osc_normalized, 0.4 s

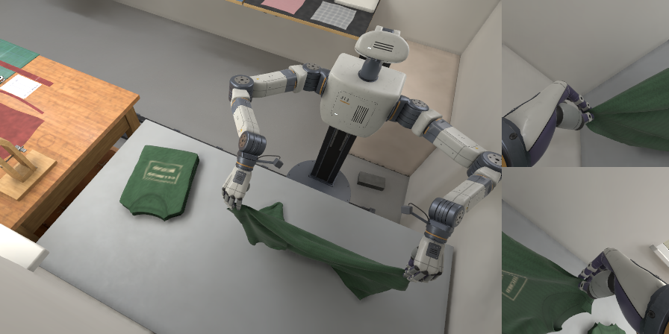R 746 -220 332, 23 1 -97, 97 8 23, 1, tips 13 36 125, 21 52 126, 2 52 126, -13 49 122, -28 49 109. L 706 355 336, 25 2 -97, -96 -8 -25, 0, tips 17 -38 125, 21 -52 126, 9 -51 126, -13 -47 122, -28 -49 109. Base. Camera 1159 -1 1299, -50 -22 -84, -45 89 4

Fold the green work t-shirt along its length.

[-0.002, -0.062, 0.158, 0.007, -0.026, -0.076, 1.00, 0.000, 0.000, 0.000, 0.000, 0.000, 0.000, 0.000, 0.000, 0.000, 0.000, 0.000, 0.000, 0.000, 0.000, 0.000, 0.127, 0.013, 0.130, 0.001, 0.001, -0.054, 1.00, 0.000, 0.000, 0.000, 0.000, 0.000, 0.000, 0.000, 0.000, 0.000, 0.000, 0.000, 0.000, 0.000, 0.000, 0.000, 0.000, 0.000, 0.000]
